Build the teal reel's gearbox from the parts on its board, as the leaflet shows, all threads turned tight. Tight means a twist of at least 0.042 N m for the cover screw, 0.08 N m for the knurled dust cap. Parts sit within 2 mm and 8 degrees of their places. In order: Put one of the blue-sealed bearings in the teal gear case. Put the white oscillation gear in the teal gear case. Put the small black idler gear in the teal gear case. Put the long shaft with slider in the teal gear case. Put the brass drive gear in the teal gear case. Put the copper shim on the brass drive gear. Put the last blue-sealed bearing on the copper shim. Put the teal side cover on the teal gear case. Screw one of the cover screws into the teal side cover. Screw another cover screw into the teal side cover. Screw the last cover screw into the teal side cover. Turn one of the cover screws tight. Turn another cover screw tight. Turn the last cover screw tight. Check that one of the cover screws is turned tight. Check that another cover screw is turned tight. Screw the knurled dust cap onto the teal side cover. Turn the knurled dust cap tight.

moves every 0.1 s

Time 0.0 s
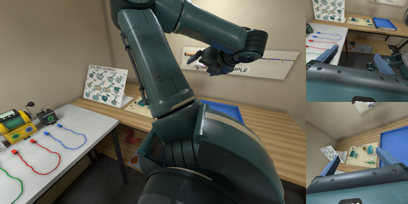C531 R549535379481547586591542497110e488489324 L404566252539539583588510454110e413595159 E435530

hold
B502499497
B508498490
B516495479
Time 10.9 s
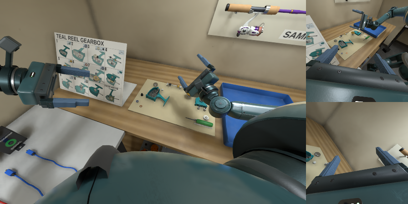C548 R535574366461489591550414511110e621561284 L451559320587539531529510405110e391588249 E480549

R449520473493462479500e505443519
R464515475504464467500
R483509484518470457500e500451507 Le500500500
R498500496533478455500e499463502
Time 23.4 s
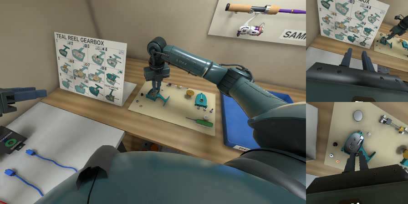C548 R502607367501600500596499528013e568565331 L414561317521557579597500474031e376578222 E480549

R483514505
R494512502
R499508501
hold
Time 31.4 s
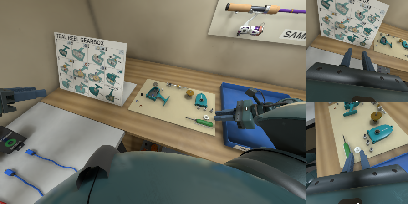C548 R568609327435567536549500587020e628530250 L414561317521557579597500474031e376578222 E480549

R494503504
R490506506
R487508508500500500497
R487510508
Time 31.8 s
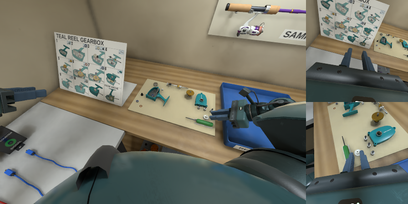C548 R564611330435567536549500587017e628531255 L414561317521557579597500474031e376578222 E480549

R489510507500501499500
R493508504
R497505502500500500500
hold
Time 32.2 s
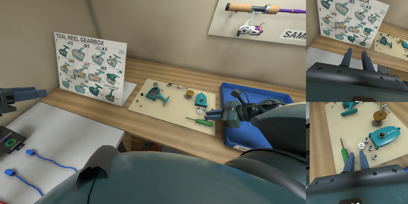C548 R561615332436568537550500587017e629532261 L414561317521557579597500474031e376578222 E480549

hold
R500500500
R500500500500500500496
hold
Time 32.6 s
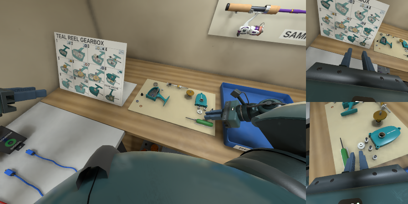C548 R561615332436567536549500587013e628533261 L414561317521557579597500474031e376578222 E480549

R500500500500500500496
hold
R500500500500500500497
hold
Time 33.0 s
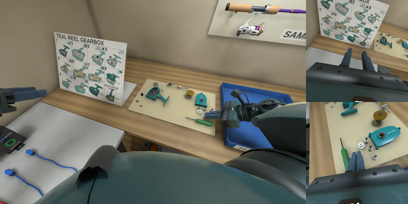C548 R561615332436567536549500587002e628533261 L414561317521557579597500474031e376578222 E480549

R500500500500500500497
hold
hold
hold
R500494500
